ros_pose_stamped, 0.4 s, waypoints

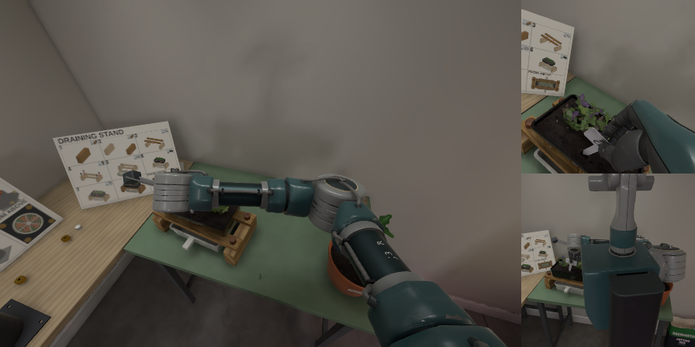R 534 180 228, 14 22 -97, 96 -25 8, 0, tips 15 39 124, 21 52 125, 4 51 124, -12 47 121, -28 49 109. Base. Head -3 43. Camera 137 -5 695, 73 -4 -68, -5 -100 0
pose: {position: {x: 0.5338, y: 0.1797, z: 0.2279}, orientation: {x: -0.782, y: -0.609, z: -0.123, w: 0.045}}
gripper: {position: 0.0000}
thumb: {thumb_x: 0.0152, thumb_y: 0.0395, thumb_z: 0.1239}
index: {index_x: 0.0214, index_y: 0.0523, index_z: 0.1253}
middle: {middle_x: 0.0039, middle_y: 0.0506, middle_z: 0.1241}
ring: {ring_x: -0.0124, ring_y: 0.0471, ring_z: 0.1210}
little: {little_x: -0.0276, little_y: 0.0492, little_z: 0.1090}
base: {forward: 0.0000, left: 0.0000, turn_left: 0.000}
head: {pan: -0.050, tilt: 0.749}

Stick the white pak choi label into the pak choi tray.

pose: {position: {x: 0.5340, y: 0.1759, z: 0.2242}, orientation: {x: -0.783, y: -0.609, z: -0.120, w: 0.043}}
thumb: {thumb_x: 0.0153, thumb_y: 0.0565, thumb_z: 0.1174}
index: {index_x: 0.0201, index_y: 0.0409, index_z: 0.1203}
middle: {middle_x: 0.0040, middle_y: 0.0486, middle_z: 0.1231}
ring: {ring_x: -0.0117, ring_y: 0.0440, ring_z: 0.1193}
little: {little_x: -0.0277, little_y: 0.0490, little_z: 0.1090}
base: {forward: 0.0000, left: 0.0001, turn_left: 0.000}
head: {pan: -0.048, tilt: 0.749}
